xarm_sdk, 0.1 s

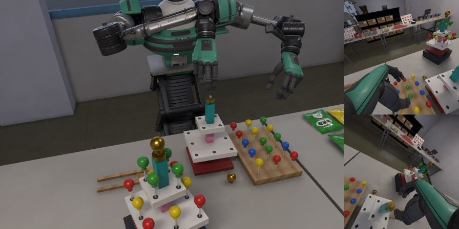R 506 -6 339, 0 0 -100, 96 -29 0, 38, tips 15 21 124, 24 74 125, 6 75 125, -10 40 66, -21 39 59. L 519 220 275, -1 -44 -90, -100 2 1, 52, tips 15 -14 124, 23 -80 126, 7 -81 125, -10 -40 66, -21 -39 59. Base. Camera 1255 -273 754, -82 15 -56, 21 98 -6
right.set_servo_cartesian([506.5, -6.4, 339.5, 179.8, 0.1, 73.1])
right.set_gripper_position(337)
right.move_thumb(15.1, 21.4, 123.9)
right.move_index(23.5, 74.2, 125.0)
right.move_middle(6.1, 74.7, 124.8)
right.move_ring(-9.8, 40.4, 65.9)
right.move_little(-21.4, 38.6, 59.2)
left.set_servo_cartesian([518.6, 219.6, 275.4, 179.6, -26.4, -90.9])
left.set_gripper_position(456)
left.move_thumb(14.6, -13.7, 124.4)
left.move_index(23.5, -80.0, 125.6)
left.move_middle(6.6, -80.5, 125.1)
left.move_ring(-10.0, -40.0, 65.7)
left.move_little(-21.1, -39.1, 59.4)
base.move(0.0, 0.0, 0.0)

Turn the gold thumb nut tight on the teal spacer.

right.set_servo_cartesian([506.0, -5.5, 318.1, 180.1, -0.2, 74.7])
right.set_gripper_position(374)
right.move_thumb(15.2, 18.0, 124.1)
right.move_index(23.5, 75.3, 125.2)
right.move_middle(6.1, 76.2, 125.1)
right.move_ring(-9.9, 40.6, 65.9)
right.move_little(-21.2, 39.5, 58.8)
left.set_servo_cartesian([516.7, 190.3, 268.4, 179.4, -36.0, -91.0])
left.set_gripper_position(457)
left.move_thumb(14.6, -13.4, 124.4)
left.move_index(23.5, -80.2, 125.6)
left.move_middle(6.6, -80.6, 125.1)
left.move_ring(-10.1, -39.9, 65.7)
left.move_little(-21.5, -39.1, 58.7)
